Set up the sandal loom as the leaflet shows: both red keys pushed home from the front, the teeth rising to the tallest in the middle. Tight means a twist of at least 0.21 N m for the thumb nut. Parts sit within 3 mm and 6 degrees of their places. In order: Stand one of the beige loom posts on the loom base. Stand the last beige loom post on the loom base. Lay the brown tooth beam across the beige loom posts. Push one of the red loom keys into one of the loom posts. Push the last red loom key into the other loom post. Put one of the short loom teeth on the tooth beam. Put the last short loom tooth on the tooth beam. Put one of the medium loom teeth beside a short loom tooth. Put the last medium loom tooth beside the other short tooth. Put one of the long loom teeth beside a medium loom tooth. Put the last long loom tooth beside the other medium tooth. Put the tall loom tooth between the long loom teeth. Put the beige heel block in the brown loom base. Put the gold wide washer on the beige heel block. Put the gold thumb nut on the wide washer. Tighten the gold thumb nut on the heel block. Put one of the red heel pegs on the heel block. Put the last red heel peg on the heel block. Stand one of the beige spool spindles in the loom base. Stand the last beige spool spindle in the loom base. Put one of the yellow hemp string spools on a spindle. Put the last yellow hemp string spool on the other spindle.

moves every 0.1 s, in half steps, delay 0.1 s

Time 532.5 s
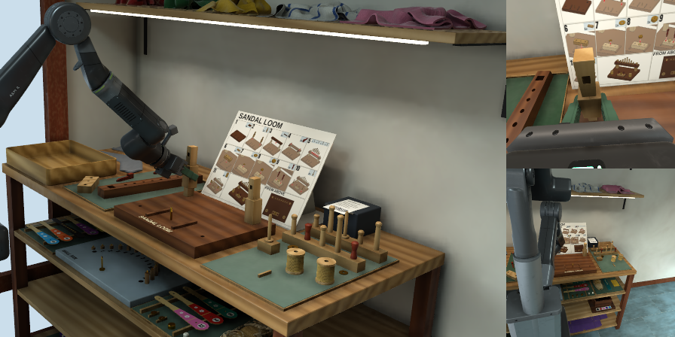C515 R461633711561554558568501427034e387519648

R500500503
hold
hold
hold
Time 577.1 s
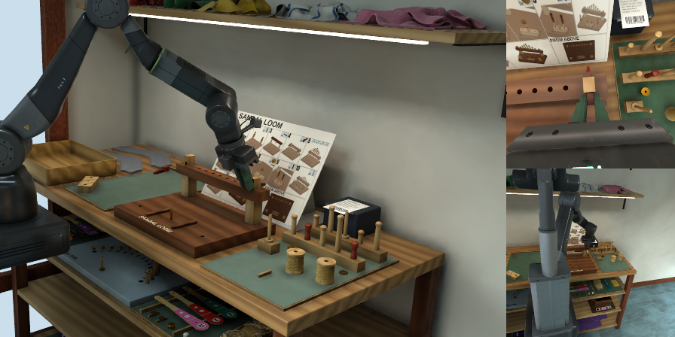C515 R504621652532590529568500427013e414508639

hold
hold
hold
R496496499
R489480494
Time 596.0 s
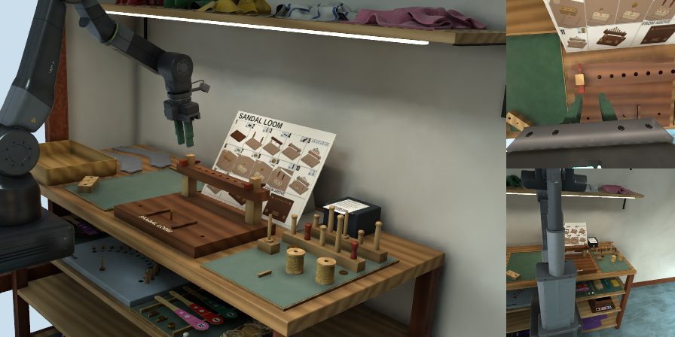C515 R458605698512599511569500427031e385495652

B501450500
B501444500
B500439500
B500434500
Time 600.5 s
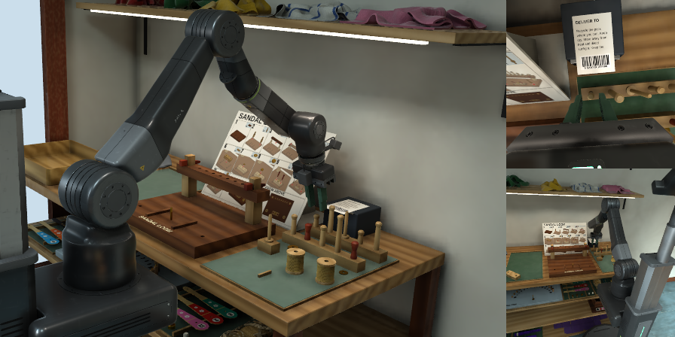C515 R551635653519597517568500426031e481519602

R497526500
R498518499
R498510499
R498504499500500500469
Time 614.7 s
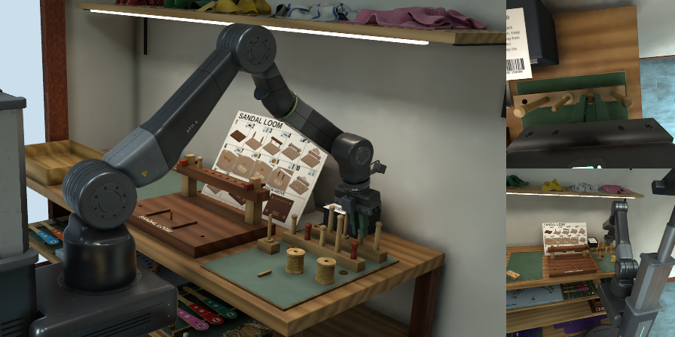C515 R576640625519597518568500426015e498524590

R489426504
R476414512
R457408520
R437414531
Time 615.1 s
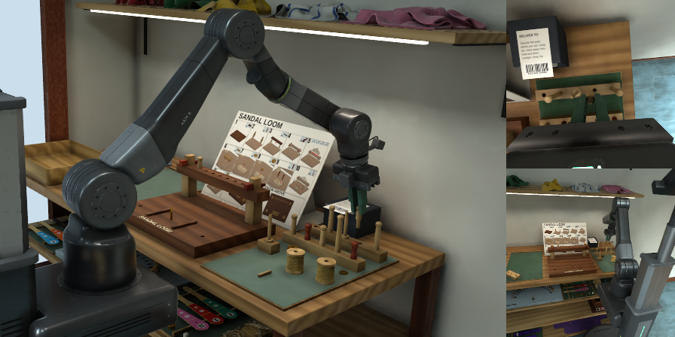C515 R573623627520596518567500426015e491517587

R424426538
R415440544
R410450547
R407460548
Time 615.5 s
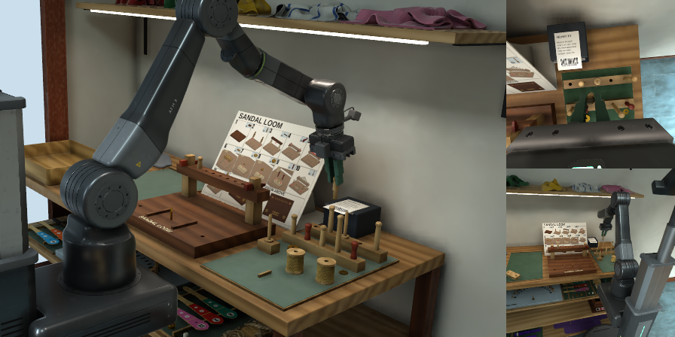C515 R557609635520596517567500426015e477507586

R404466548
R401472549
R400474550
R403478550
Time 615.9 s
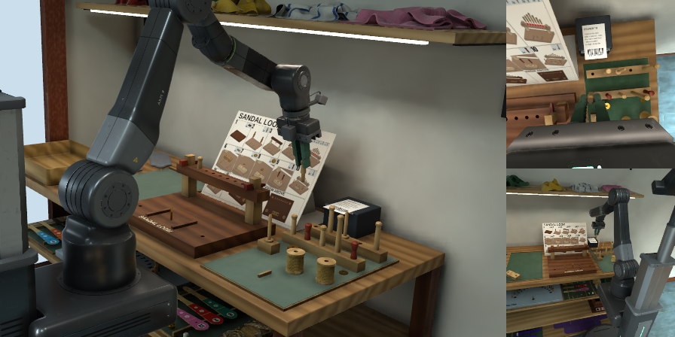C515 R533601647520596517567499426015e460499585

R403484550
R400492550
R400500550
R408520546
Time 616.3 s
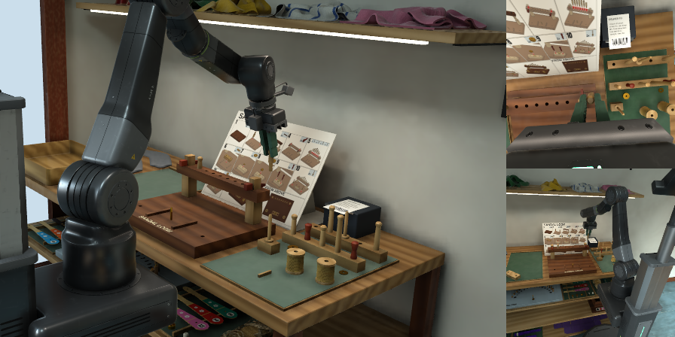C515 R512599658520596517567499426015e450497586

R420536540
R445542526
R470538513
R488530503
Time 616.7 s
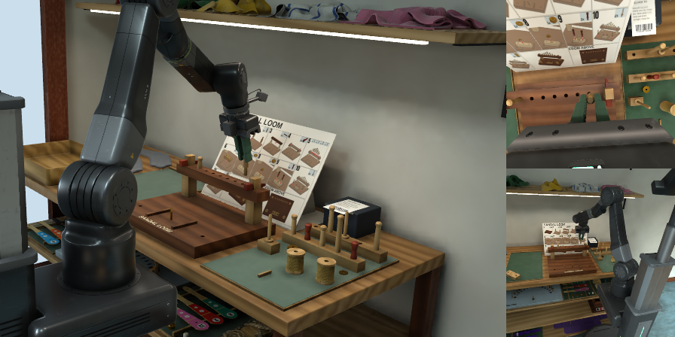C515 R500607665520597517567499426015e447498590

R496520499
R498510499
hold
hold
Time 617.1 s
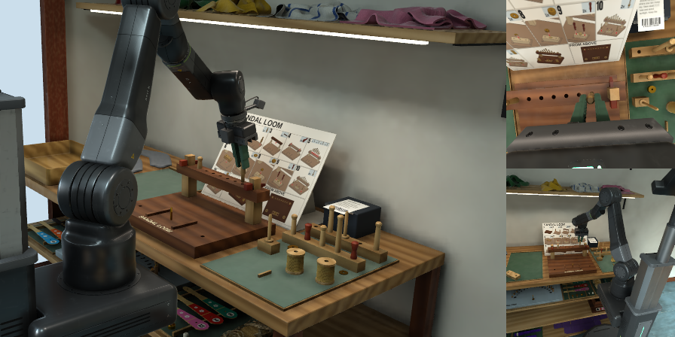C515 R499611665519597517567500426015e447499592

hold
hold
hold
R501498496
R502498494
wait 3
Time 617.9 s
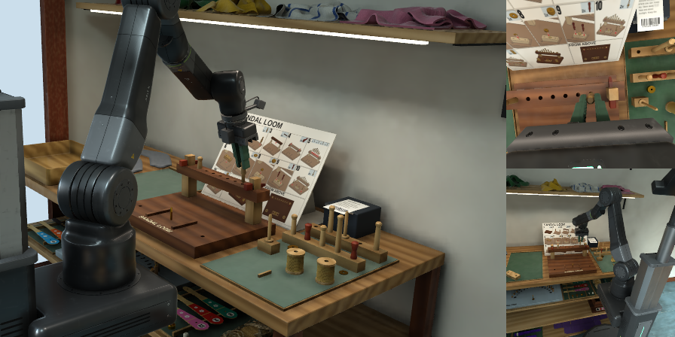C515 R500611665519597517568500426015e447499592

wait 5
R498500499502500501500
R500502500503500502500
R500506500503500502500
R500508497
R500510497
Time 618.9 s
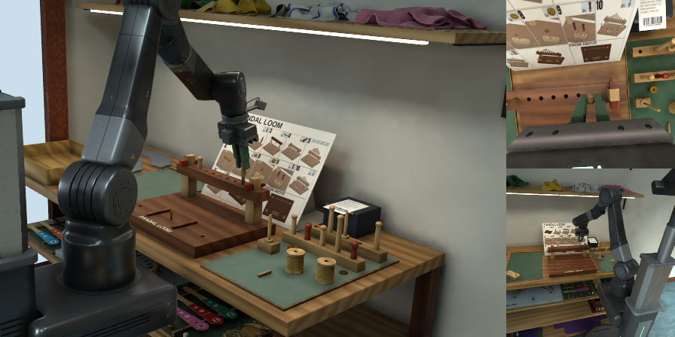C515 R500611665518596519567502426015e448499593

R500510497
R500510497
R500510497
R498510499
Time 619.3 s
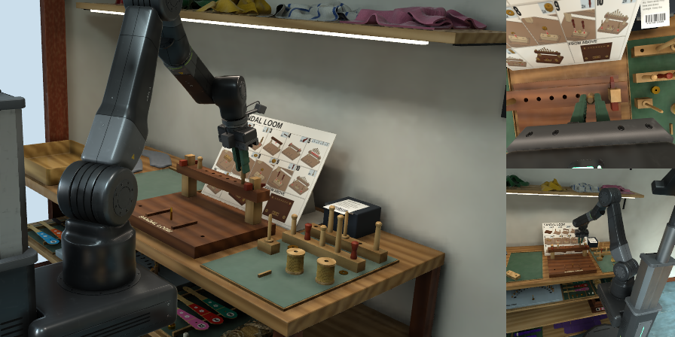C515 R500614665518597519568502426015e448500594

R498510499
R500510497
R500510497
R500510497
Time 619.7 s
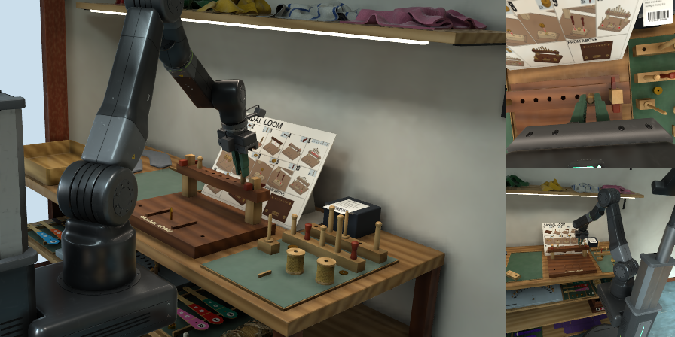C515 R499617665518597519568502426015e449501595

R500510497
R500508497
hold
hold
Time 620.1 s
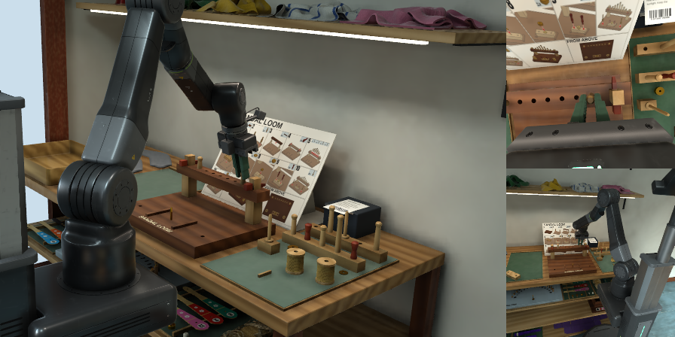C515 R500618665518596520568502426015e449501596

R501500498500500500500
hold
hold
hold
R500498497
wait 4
R500498500500500500510
hold
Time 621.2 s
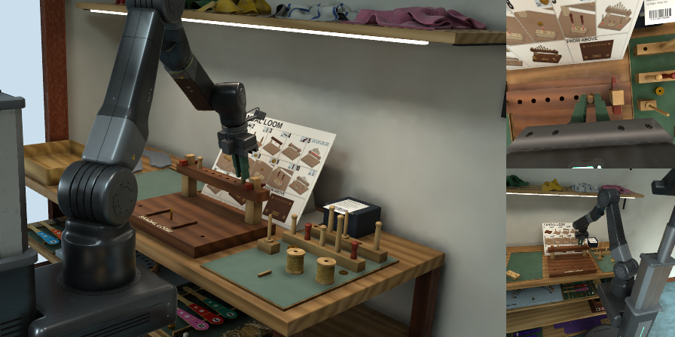C515 R500618665518596519568502426015e449501596

hold
R500498497
hold
hold
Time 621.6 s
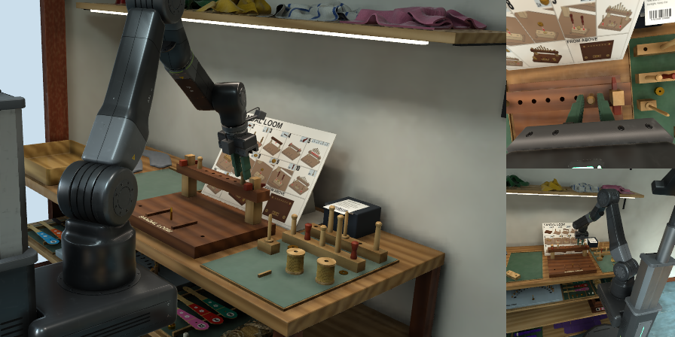C515 R500618665518596519568502426025e449501596

R496490495
R492474491
R496454482
R510438467
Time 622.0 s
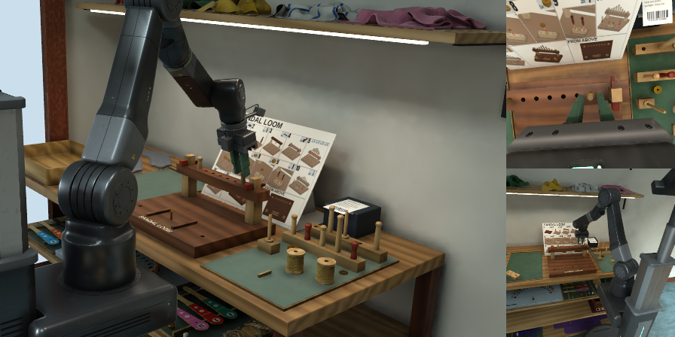C515 R499614664518596519568502426025e448500594

R533444452500500500506
R560466440
R580492433
R585512429497500500500
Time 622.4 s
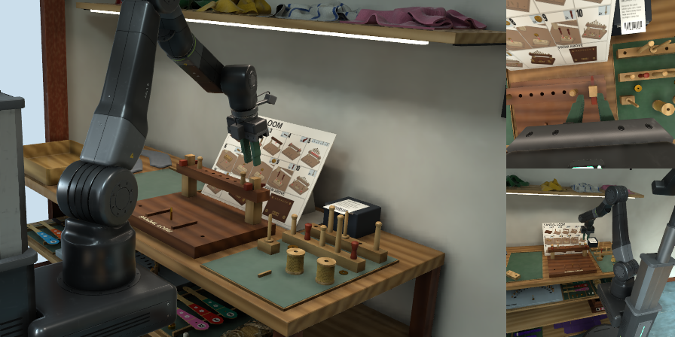C515 R508605654518596520568502426025e448496584

R584526428
R583534429
R581540431
R579544434498500499500
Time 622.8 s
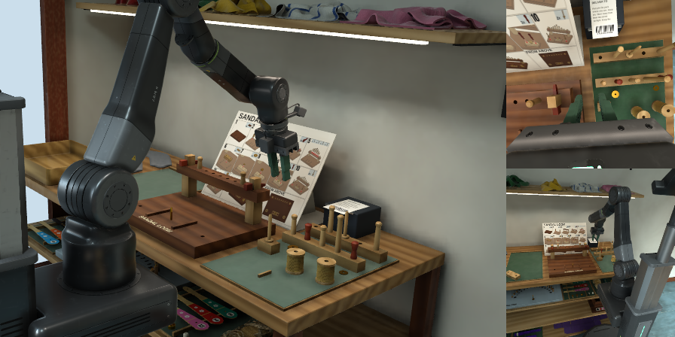C515 R527611639517597519568502427031e457497582

R578544436
R578546436
R570542440500500497500
R553534452
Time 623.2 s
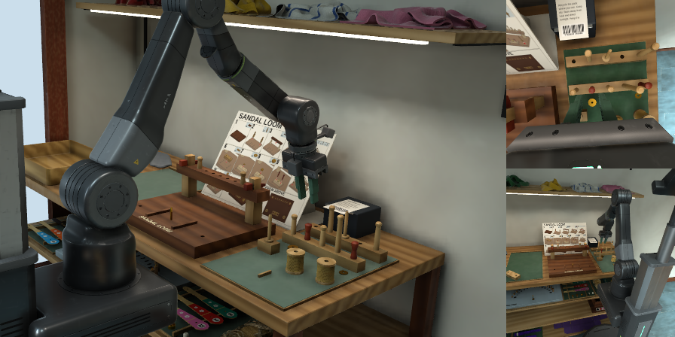C515 R544621626518597518568501427031e470502583

R537522468
R526514479
R514508485
hold
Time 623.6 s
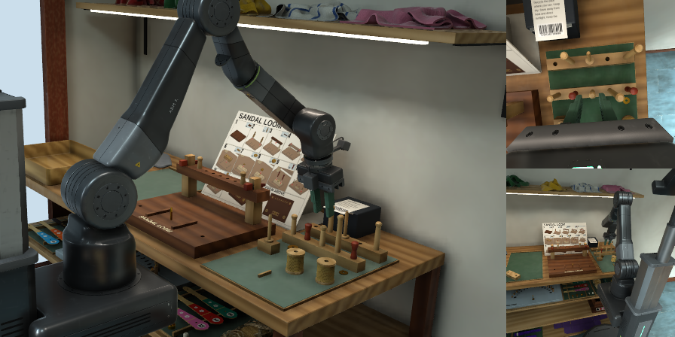C515 R552626619518597518568501427031e478506582

hold
hold
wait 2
R499500502
R498500503
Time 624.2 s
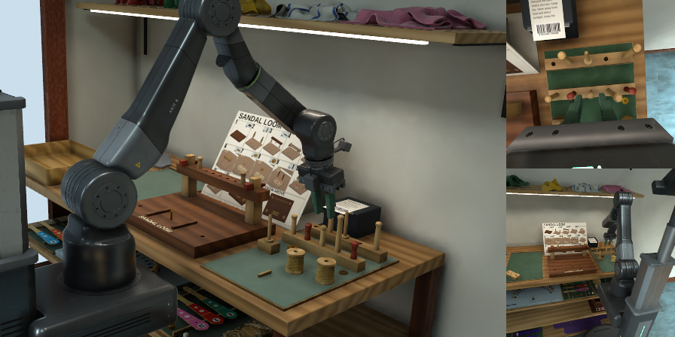C515 R552626619519597518568501427031e479506582

hold
hold
hold
R497516498
R496532495
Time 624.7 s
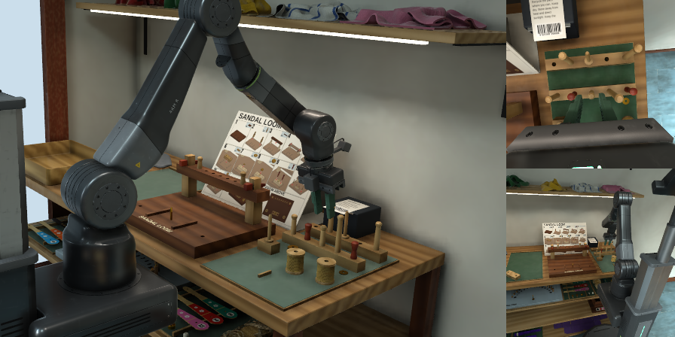C515 R552627619519597518568501427031e479506582

R498540496
R497534498
R498524499498500499500
R498516499
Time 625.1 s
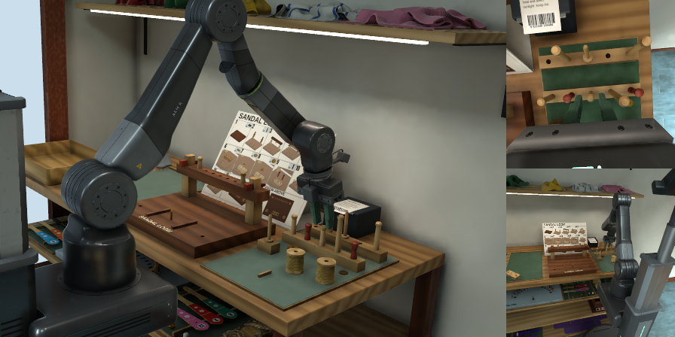C515 R552634619518597518568501427031e482509585

R498510499
R497506500500500500470
hold
R498502499
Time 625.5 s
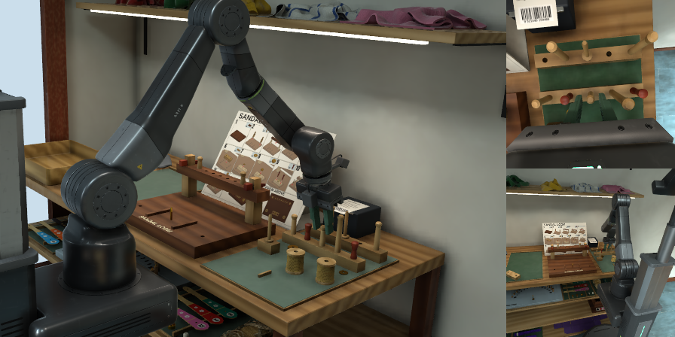C515 R551637619519597517568500427031e483511586

hold
hold
hold
hold
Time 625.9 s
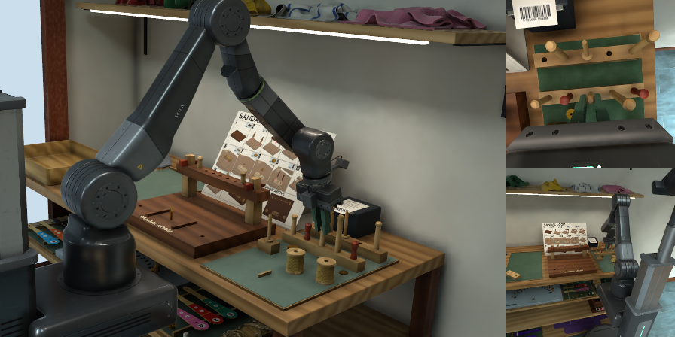C515 R551637619519597517568500427015e484511586

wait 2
R498480499
R497458500
R496440502
R490432507
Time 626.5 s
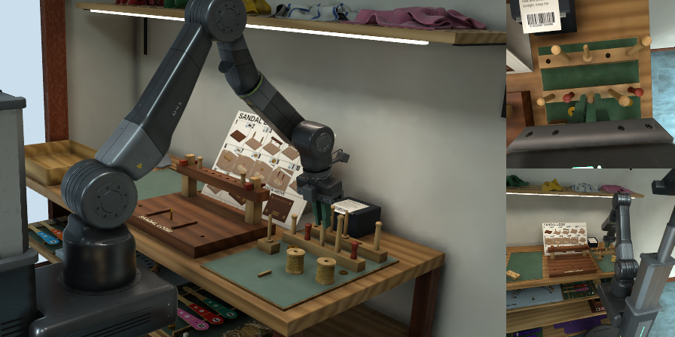C515 R551632619519597517568500427015e481509585

R476422522
R460416537
R446422549
R436432555
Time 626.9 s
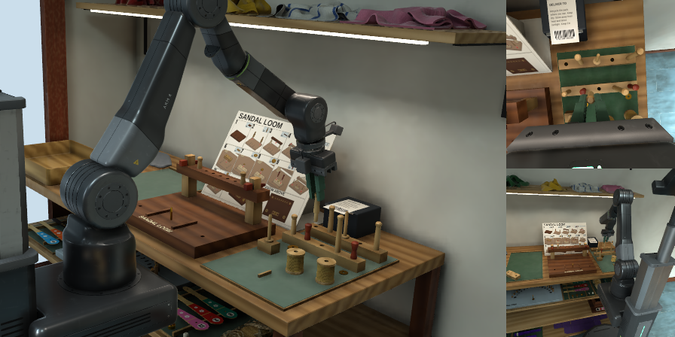C515 R544613626519597517568499427015e468500580

R432440561
R431446563
R427450565
R427452565
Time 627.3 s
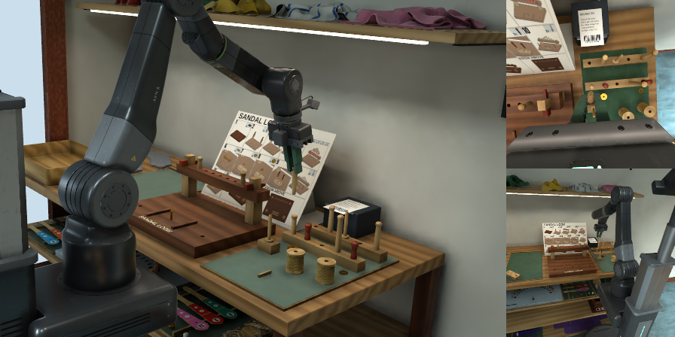C515 R531603638519597517568499427015e459497580

R425454567
R425458567502500501500
R424464568
R423470570
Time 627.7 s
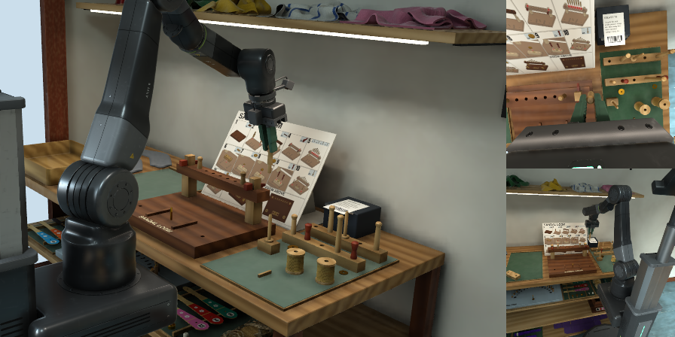C515 R513593654519597517568500426015e449495581

R423484570
R427504565
R440534553
R458558536
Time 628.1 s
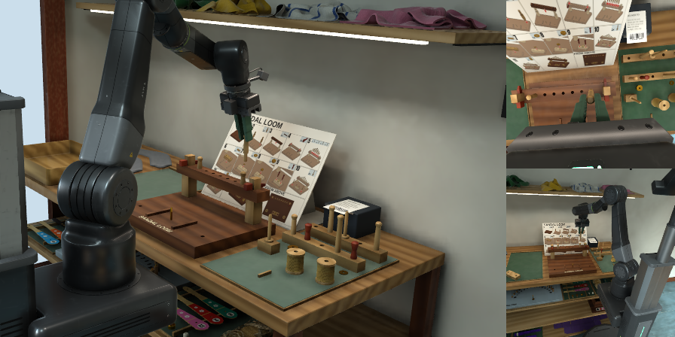C515 R499592667519597517568500426015e445496585

R477560518
R488546506
R496530499
R500520497
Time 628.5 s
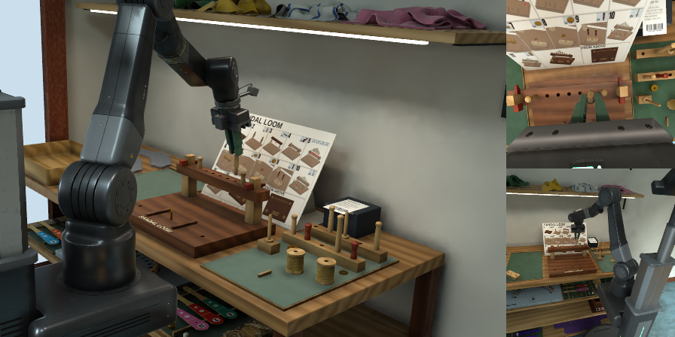C515 R494604671519597517568500426015e444499592

hold
R500500497
hold
hold
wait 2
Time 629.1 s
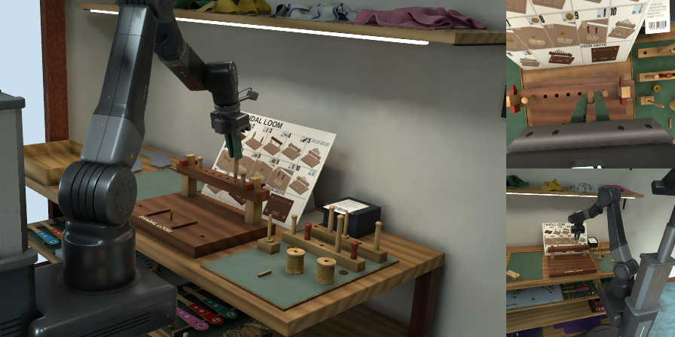C515 R494606671519597517568500427015e445499593

R501498496
hold
R501498496
hold
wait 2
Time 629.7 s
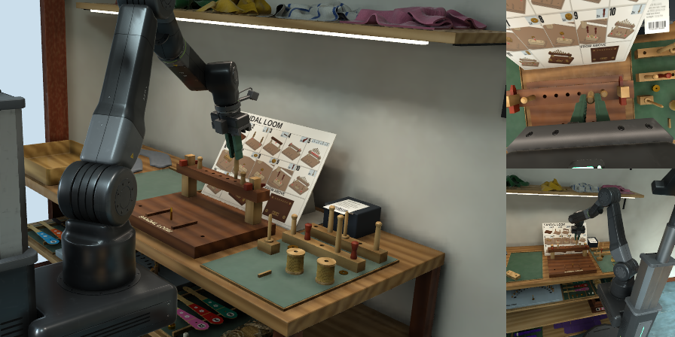C515 R494606671519597517568500427015e445499593

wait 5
R498500496
R497502498
R497506498
R500508497
R500510497
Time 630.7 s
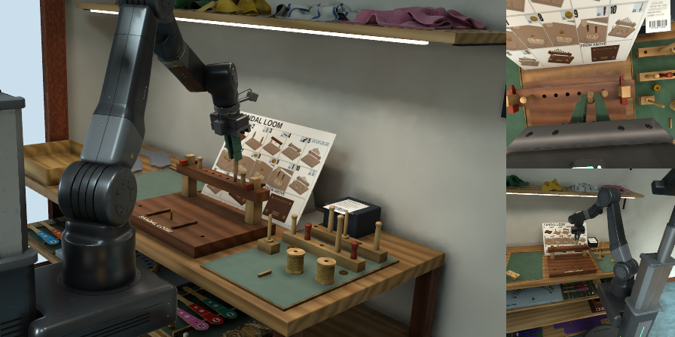C515 R494607671519597517568500427015e445499593

R500510497
R500510497
R501508498
R501508498
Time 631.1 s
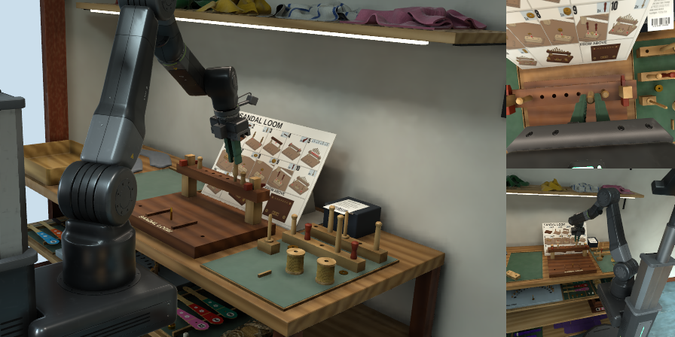C515 R494609671519597517568500427015e445500594

R500510497
R500510497
R498510499501500498500
R500508497
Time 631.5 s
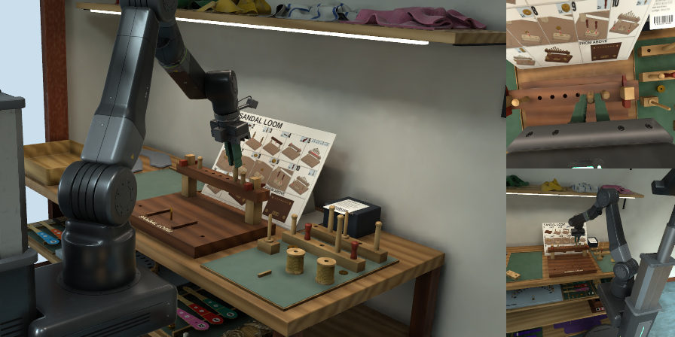C515 R494612671519597517568500427015e446501596

R500508497
R500510497
R500510497
hold
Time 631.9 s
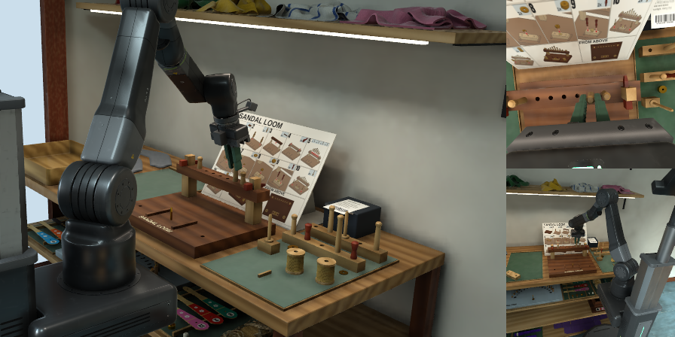C515 R494613671519596518568500427015e446501597

hold
R501500498500500500500
hold
hold
hold
R500498497
hold
hold
hold
R500498497500500500510
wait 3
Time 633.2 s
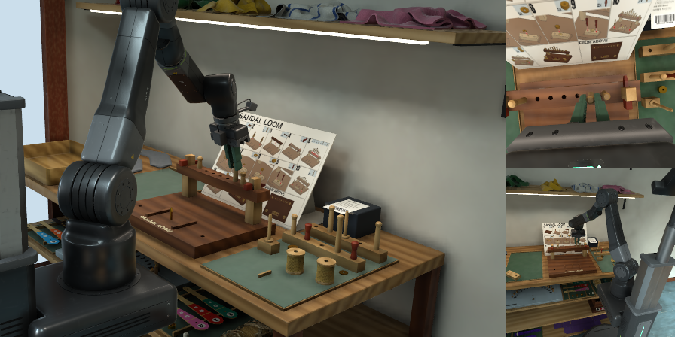C515 R494613671519596518568500427015e446501596

hold
hold
R500496497
R495482494
R493464490499500502500
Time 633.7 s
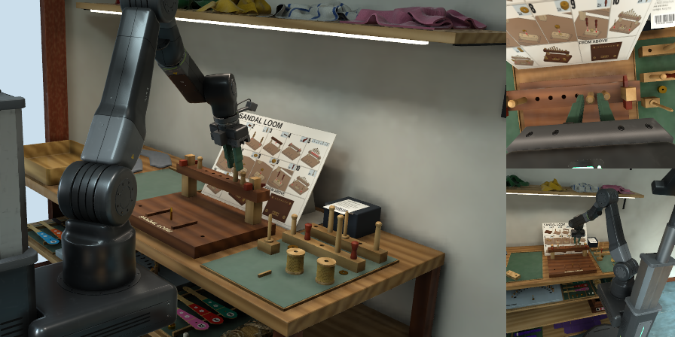C515 R494613671520596518568500427025e446501596

R502452477
R522452464500500500506
R548470449
R571496438
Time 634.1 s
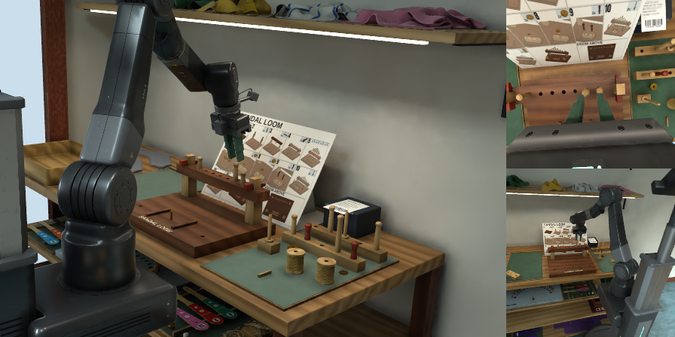C515 R496605666519597517568500427025e445498590

R582520434
R582534437
R578546439
R576552442
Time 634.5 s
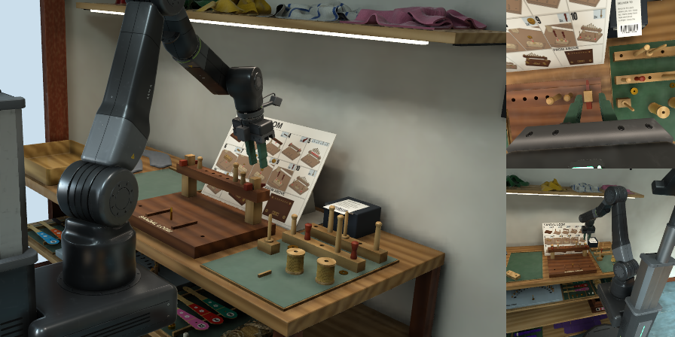C515 R514609652519597518568500427031e454498587

R572556444
R567558447
R554550458
R538536469
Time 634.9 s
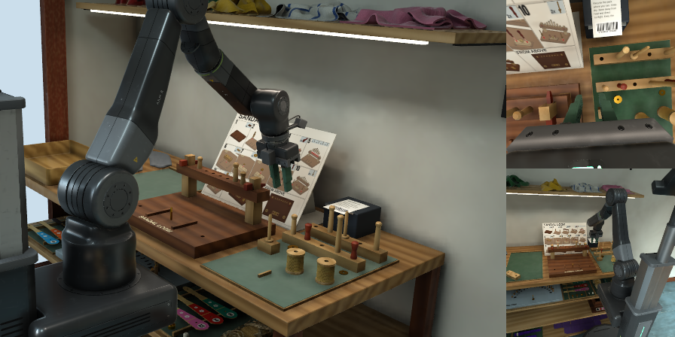C515 R528620642519597518568500427031e463502588

R524522478
R514516485
R506508492
hold
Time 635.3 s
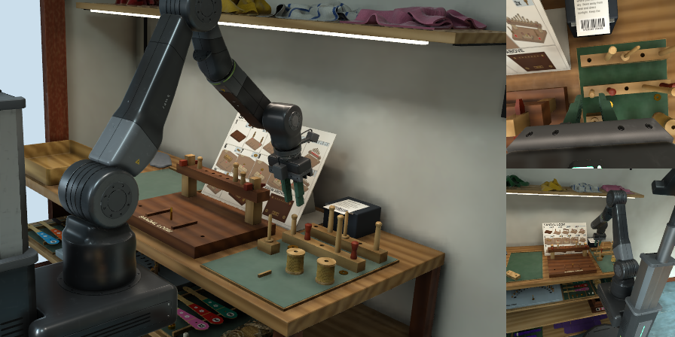C515 R534626637519597518568500427031e468504590

hold
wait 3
R499498502
hold
hold
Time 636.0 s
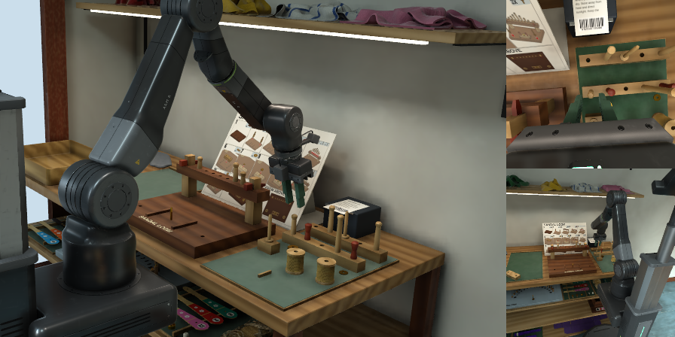C515 R535626637519597517568500427031e469505590

hold
R500518497
R500536497502502501500
R500542500
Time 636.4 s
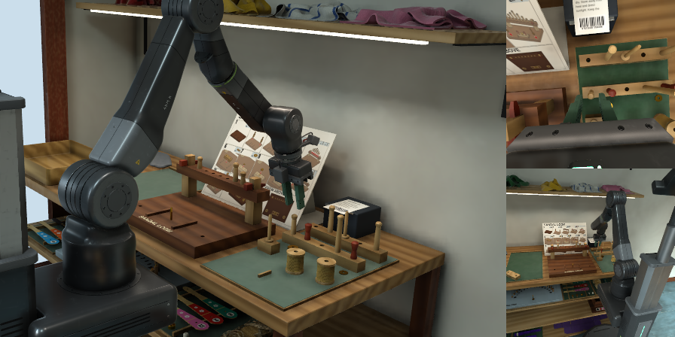C515 R535629637519597518568500426031e469505590

R498534499
R497526498
R498516499
R500510500
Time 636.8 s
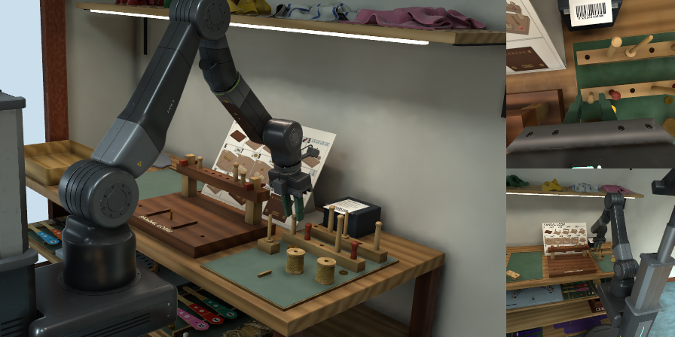C515 R535636637519597518567501426031e473509594

R498506499500500500470
hold
R498500499
hold
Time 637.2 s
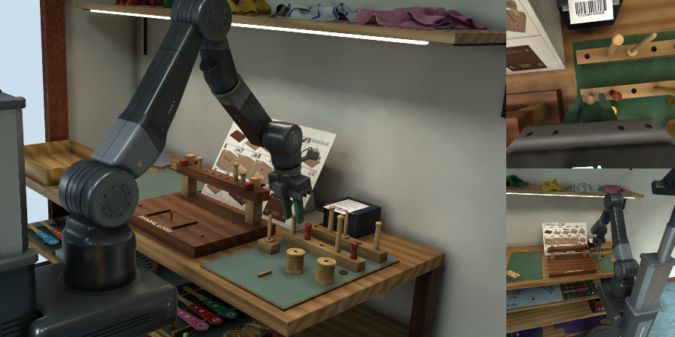C515 R535637637519597518567501426031e473510595

hold
hold
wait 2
R500480497
R498458499
